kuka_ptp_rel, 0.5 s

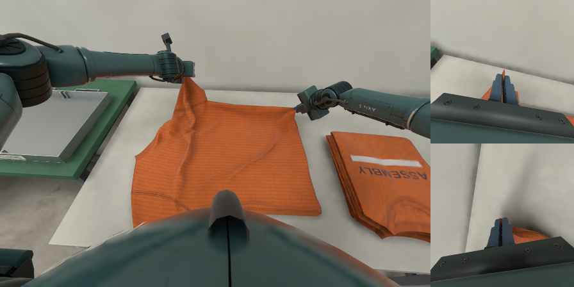R joints 80 38 -104 58 -98 30 -96, 702 -306 878, 63 11 -77, -62 -53 -58, 4. L joints 94 22 -116 65 -138 36 82, 752 159 998, 85 -2 -53, -1 -100 2, 5. Torso joints 421. Base. Head 3 50. Camera 106 4 1345, 64 3 -77, 5 -100 0

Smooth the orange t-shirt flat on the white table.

R: PTP_REL {A1 4.17, A2 1.95, A3 0.53, A4 3.54, A5 0.31, A6 4.15, A7 0.50}
R: GRIP(0.9)
L: PTP_REL {A1 4.25, A2 0.85, A3 0.58, A4 1.68, A5 5.76, A6 1.82, A7 -4.72}
L: GRIP(6.8)
SET_torso({t1 -39.2})
